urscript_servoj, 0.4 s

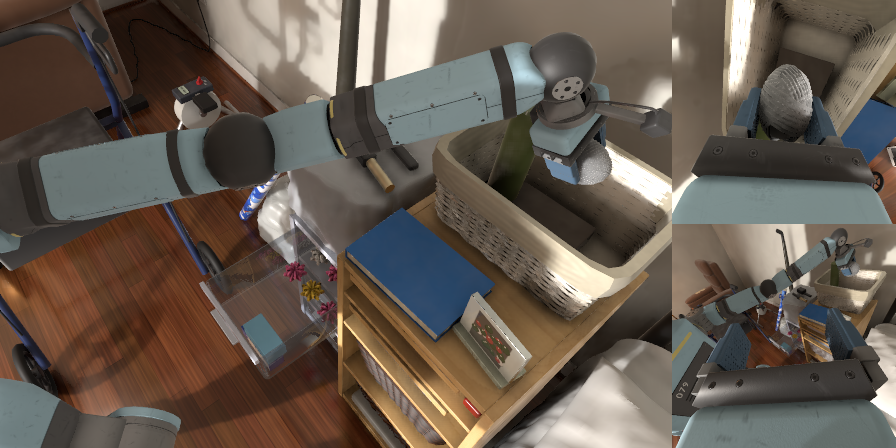R joints 78 30 -39 93 -54 60 -28, 595 -94 921, -5 100 -7, 100 4 -7, 94. L joints 89 24 -37 26 37 -81 -47, 897 523 695, 47 11 -88, -54 -75 -38, 52. Torso joints 70. Camera 626 -12 1190, -8 60 -79, 99 13 -1
servoj([1.3639, 0.5285, -0.6874, 1.6209, -0.9474, 1.0455, -0.4847]) # right
rq_move(0) # right
servoj([1.5524, 0.4172, -0.6516, 0.4620, 0.6527, -1.4185, -0.8231]) # left
rq_move(114) # left
set_torso([0.070])

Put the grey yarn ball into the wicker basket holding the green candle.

servoj([1.5513, 0.4051, -0.6500, 0.4215, 0.6506, -1.3858, -0.8388]) # left
rq_move(121) # left
